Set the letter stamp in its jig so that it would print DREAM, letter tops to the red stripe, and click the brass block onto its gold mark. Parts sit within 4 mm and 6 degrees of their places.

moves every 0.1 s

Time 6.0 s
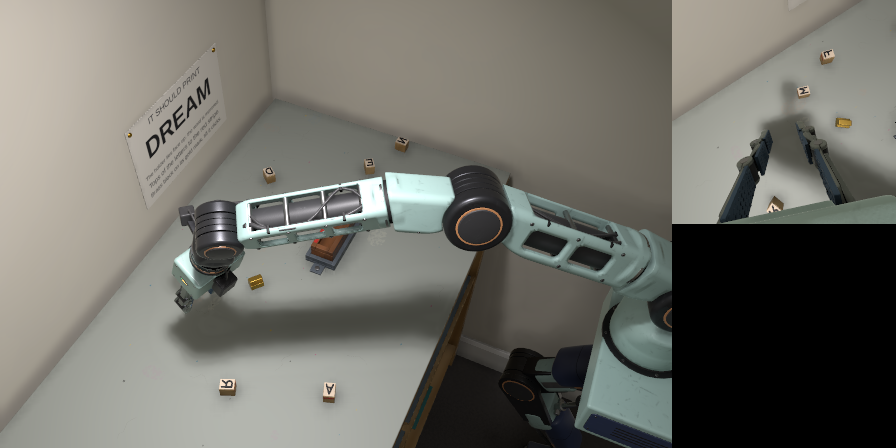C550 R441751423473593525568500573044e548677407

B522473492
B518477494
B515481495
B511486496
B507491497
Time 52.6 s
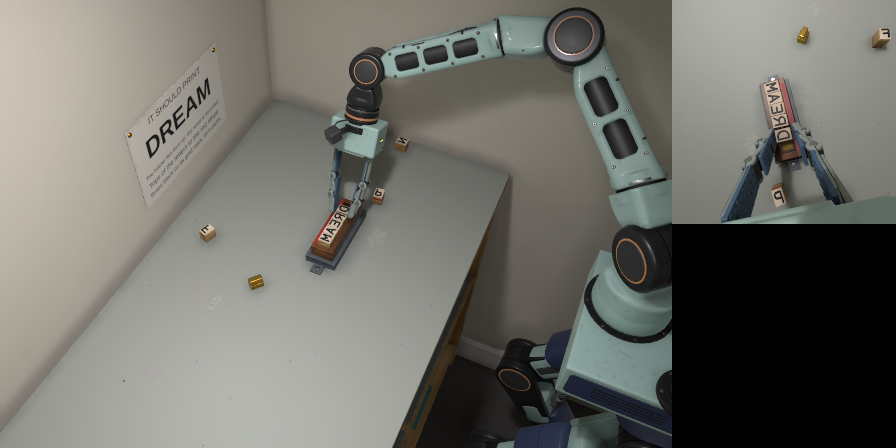C550 R505758481484592464409500541040e597665487

hold
hold
hold
R499494498503496502500
R498485496507492503500
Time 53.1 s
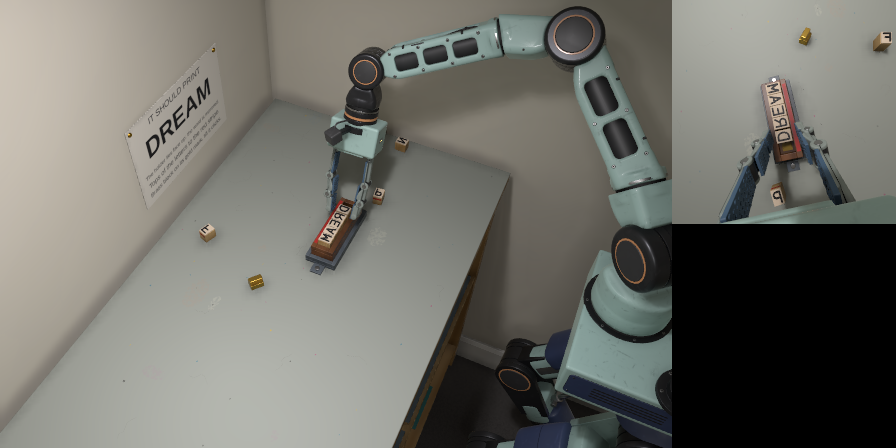C550 R505756480484593466407498537044e597664486

R491482489511490504500
R482487482513489504500
R475493475514488503500
R472496472514487502500
R471498471513487502500
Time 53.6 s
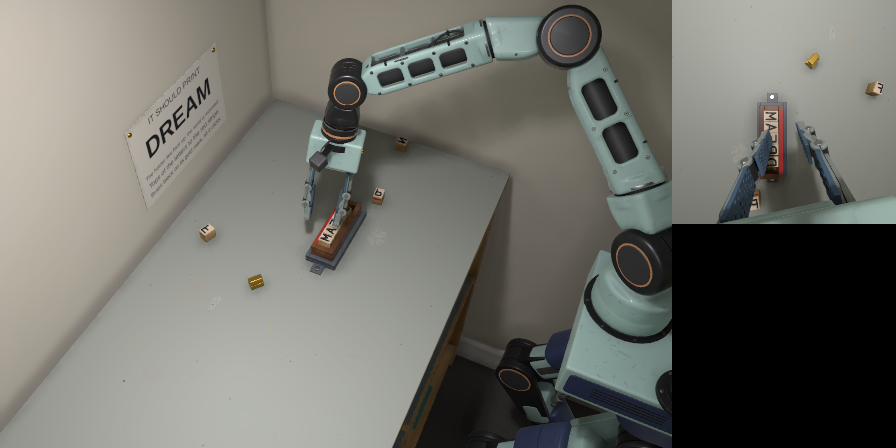C550 R494751468485598486402486514044e590656476

R471498472513488502500
R471499471514488501500
R471499471514487501500e471501474
R471500471514487500500e471505474
R471501472514488500500
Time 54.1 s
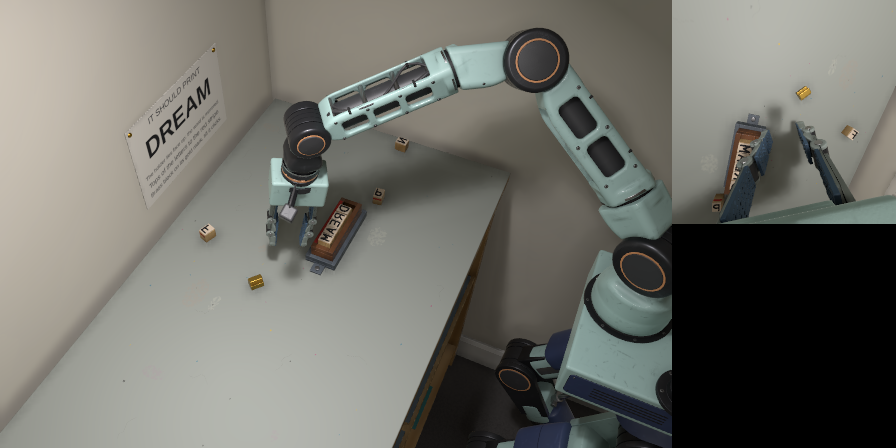C550 R478751453485599508402486486044e573656462

R471503471513488499500
R472504472513487499500
R477509476514487498500
R482512481514488498500
R490513489511490498500
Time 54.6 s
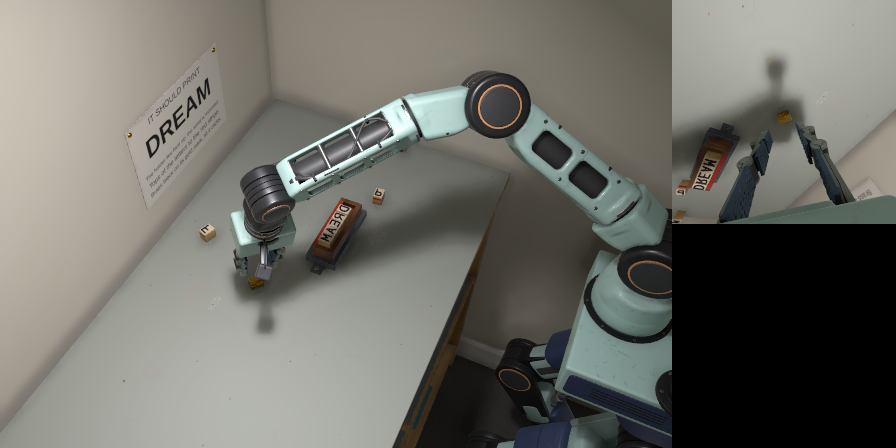C550 R466755441485595526407495464044e558663445

R497510496508493498500
R500506500504496499500
hold
hold
R500500500
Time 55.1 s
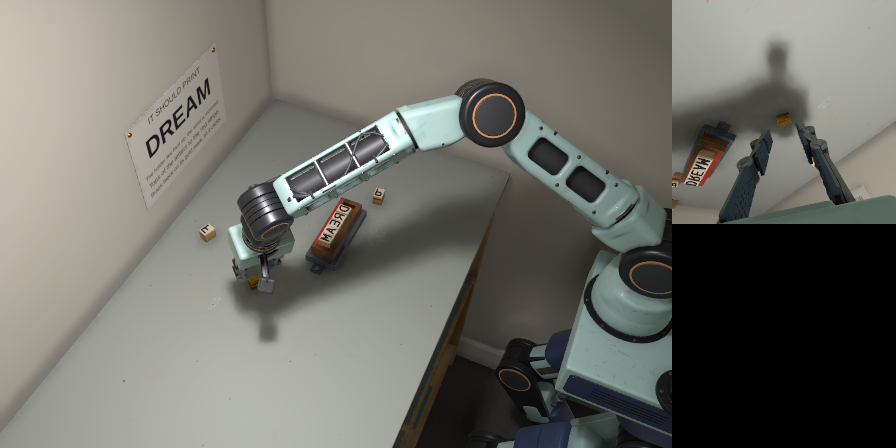C550 R465757440485593532410500457044e555664442

R500502500
R498510501500499500500
R496517503501498500500
R496519504501498500500
R497515504500499500494
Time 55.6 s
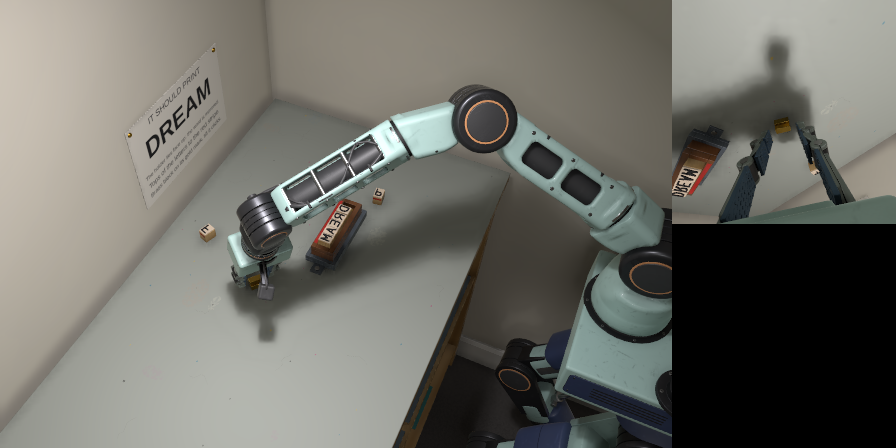C550 R464763441484593533411501455044e553667442

R498509503
R499505501
R500502500
hold
hold
R500499500500500501462
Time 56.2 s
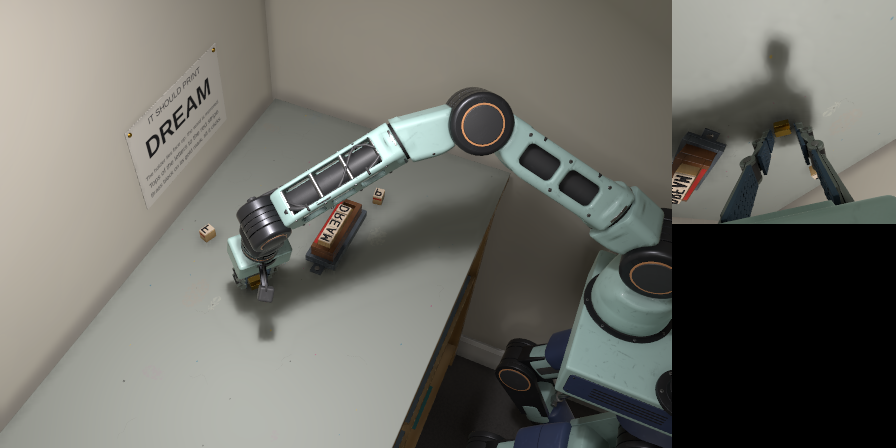C550 R463766442484593532411500455038e553669443

hold
R500500500500500500500
hold
hold
hold
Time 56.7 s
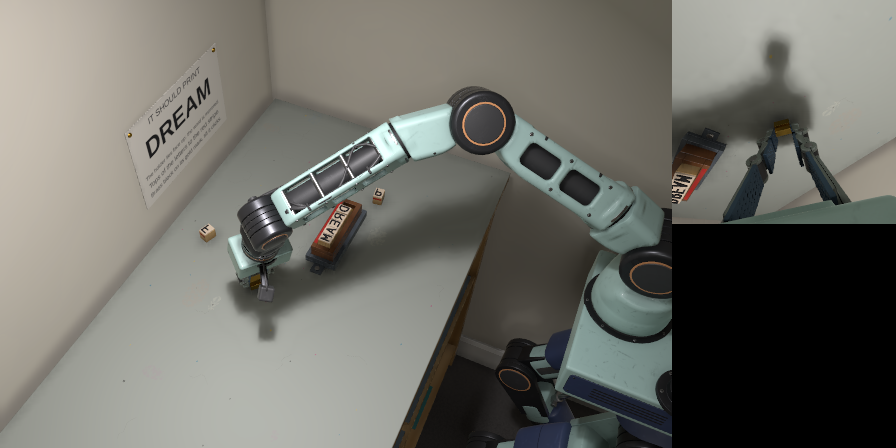C550 R463766442484593532411500455025e553668443

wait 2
R500491500499504501500
R500480501497508502500
R503469503494511504500
R507464508492512506500e519479515
R516463516491513507500
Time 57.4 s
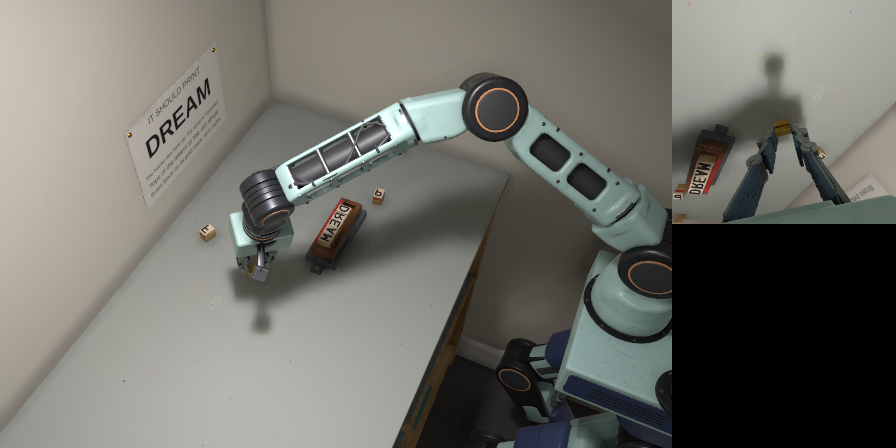C550 R465754443482594528405491469025e558662445

R525469524492513506500
R532478530493513505500
R535487532495513503500
R536495534497514502500
R537499534499515500500
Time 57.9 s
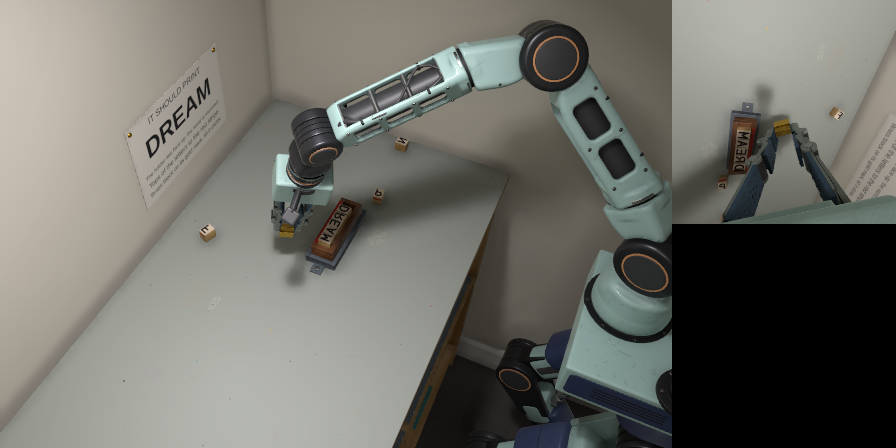C550 R482744459479595522402480495025e578647454

R537500533500515499500e522488505
R536500533502515497500e518490504
R535501533504515495500
R534502532505516494500
R529506527506516494500
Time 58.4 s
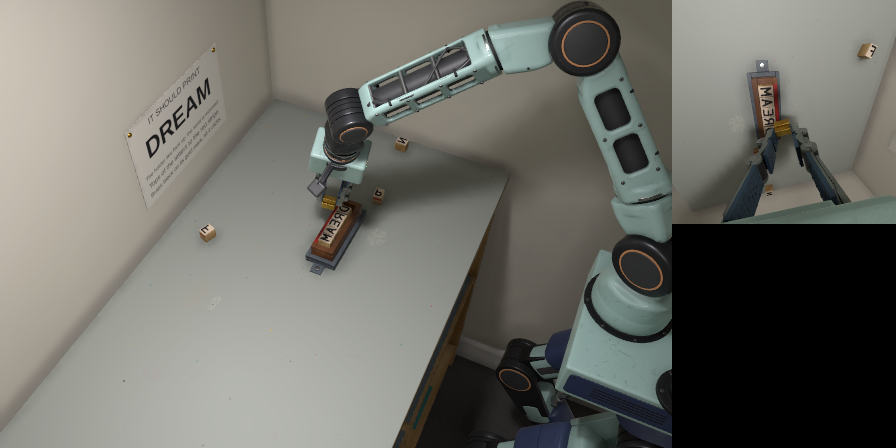C550 R501745476492595531404485522025e586641455

R523509521506515494500
R512511511505512496500
R503511504503509499500
R500507500
hold
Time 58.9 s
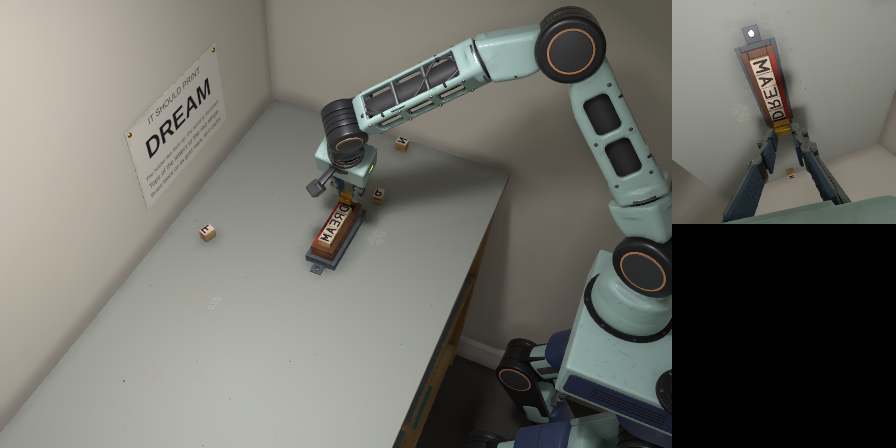C550 R507750482504593537409488540025e582643454

R500500499500500500500
hold
R500500500
R502501504500501500500
R503503506500502499500
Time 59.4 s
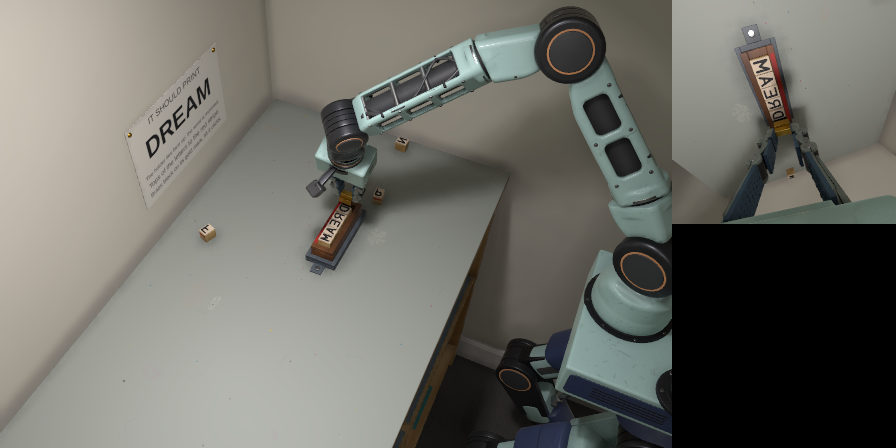C550 R508750483504593538409488540025e582644454

R502506504
R500508501
R500508499
R499506499
R499504498
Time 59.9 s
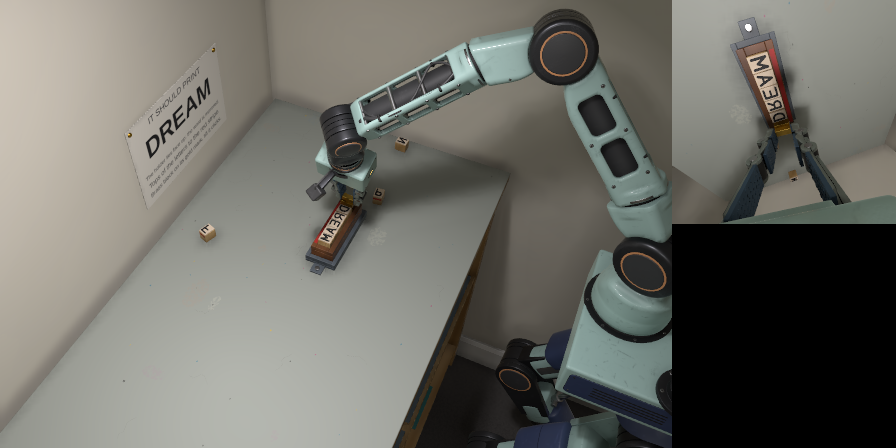C550 R508754483505593537410488542025e580645455

R499501498
R499500497
hold
hold
hold
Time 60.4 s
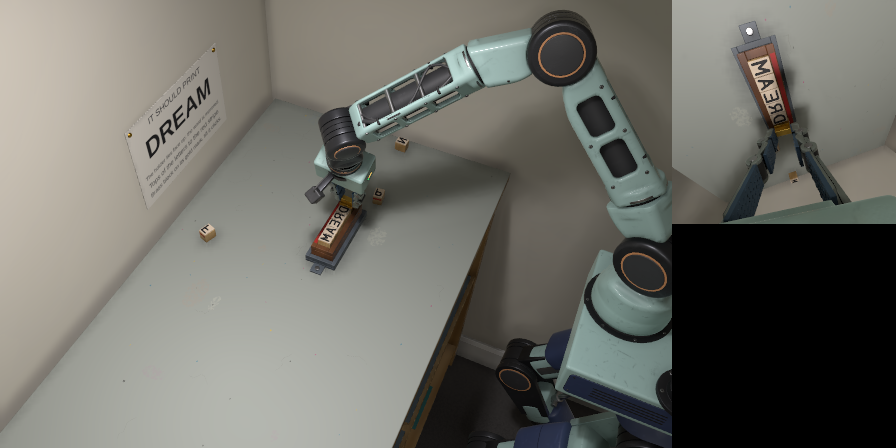C550 R508754482505593537410488542025e580645455

R500503500
R500506500
R501506499499500500500
R501503499499500499500
R500502500498500495500
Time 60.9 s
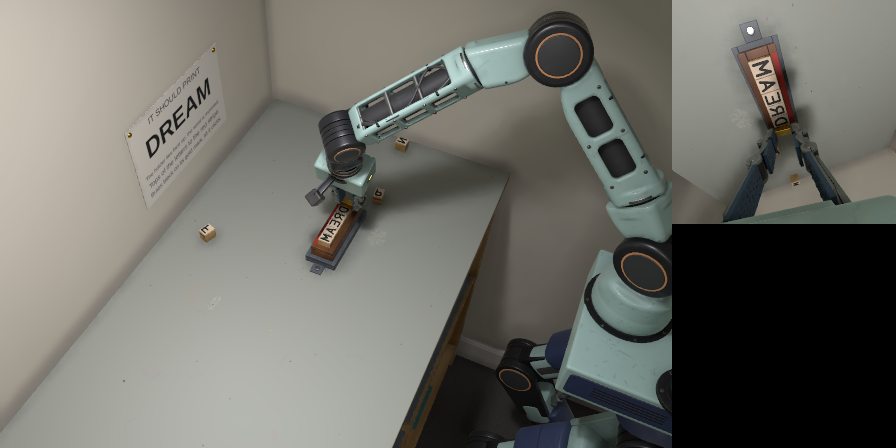C550 R508756482507593536410490542025e579646455

R498503501496500492500
R497505501496500492500
R498504501498500495500
R499503500
R499502499
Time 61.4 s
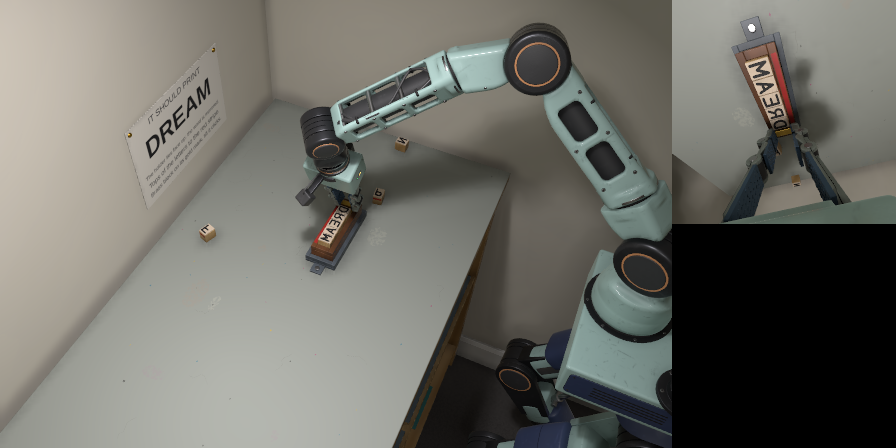C550 R507758483516593533409501542025e574652458

hold
hold
R499504499
R499507499
R499509499
R499511500
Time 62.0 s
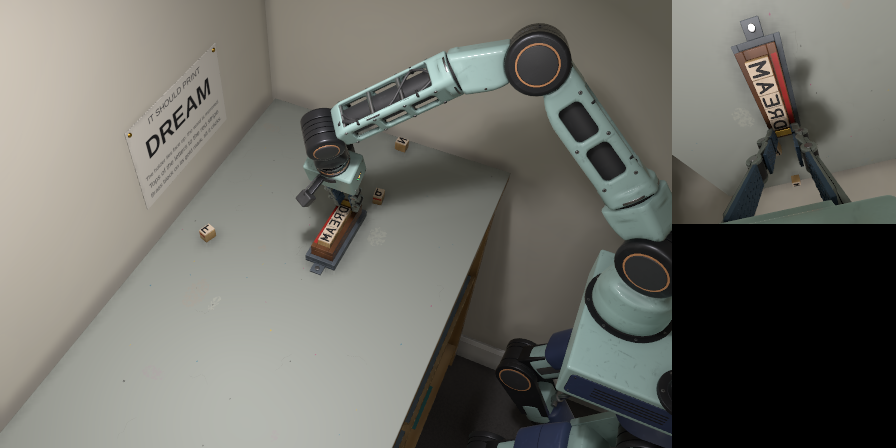C550 R507758483516593533409500542025e573653458

R499512499
R499512499
hold
hold
R499507499
R499502499
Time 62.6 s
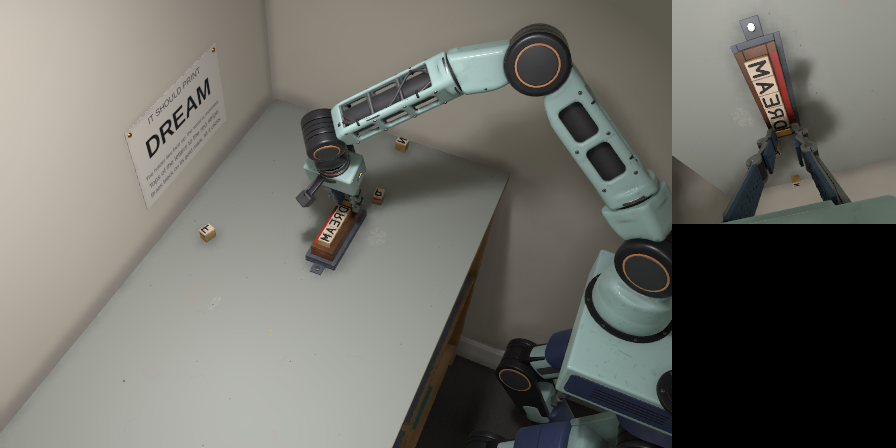C550 R507758483516593533409500542025e573653458

R499499499
R499496499
hold
hold
hold
R500501499
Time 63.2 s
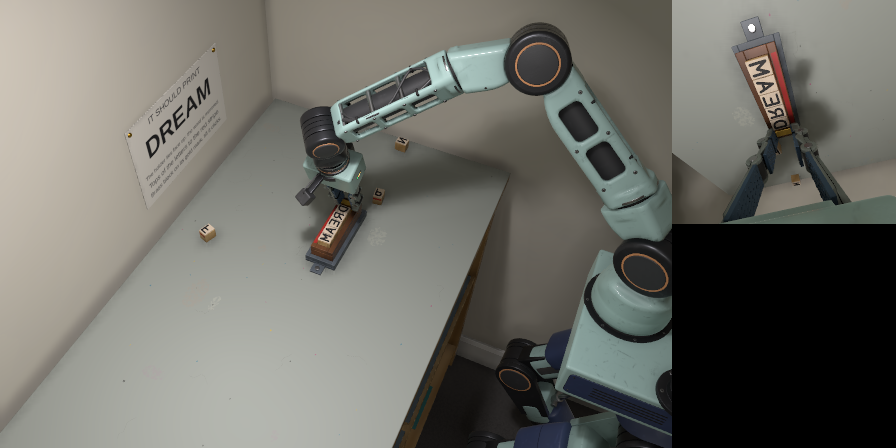C550 R507757483516593533409501542025e574652457

R500503499499500500519
hold
hold
hold
R500499501
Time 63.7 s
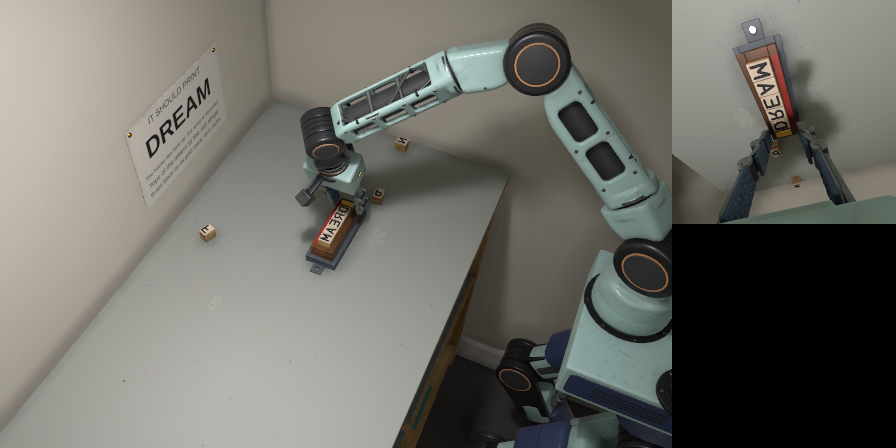C550 R507758483516593532409501542044e574652458

R500492501
R500482499e507494500
R498468495e509490496
R496457492e509487490
R493450486e508487487
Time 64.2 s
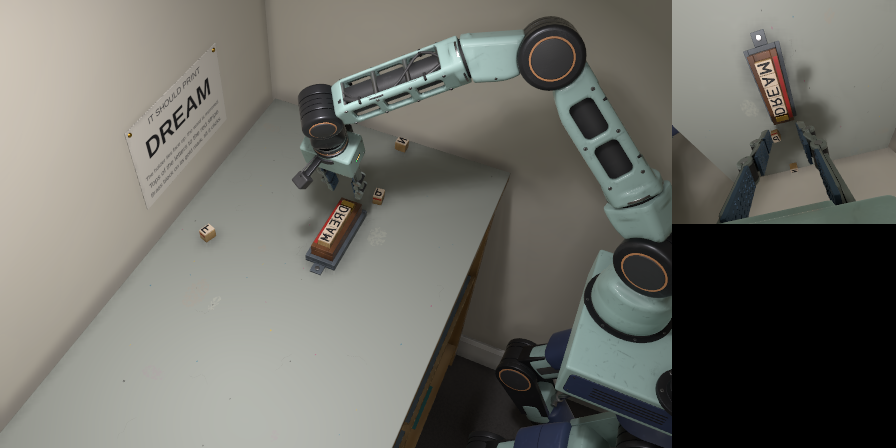C550 R506742480515593532409501542045e577648456

R493450484500500500500
R494459486
R495471490
R497485494
hold
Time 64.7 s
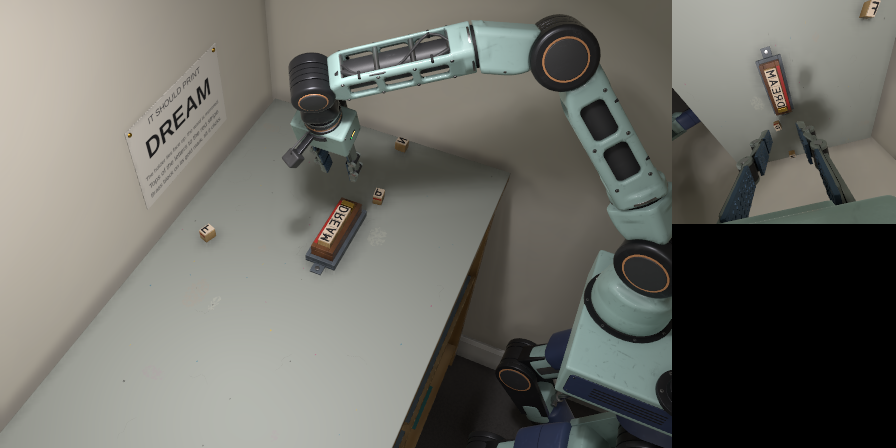C550 R503726475515593532409501542045e579644450

hold
hold
hold
hold
hold
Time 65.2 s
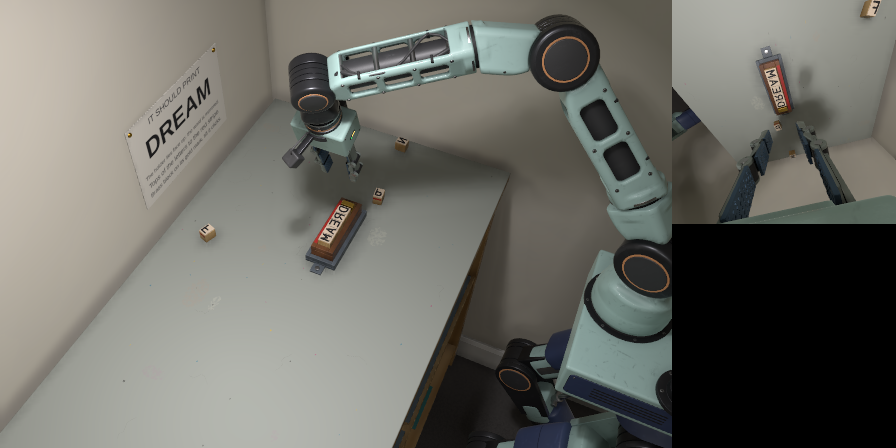C550 R503726475515593532409501542045e578644450

hold
hold
hold
hold
hold
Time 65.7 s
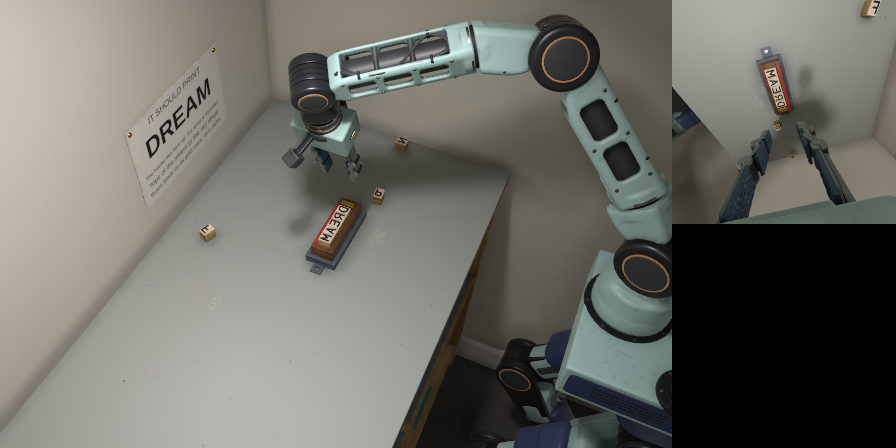C550 R503726475516593532409501542045e578644450

done
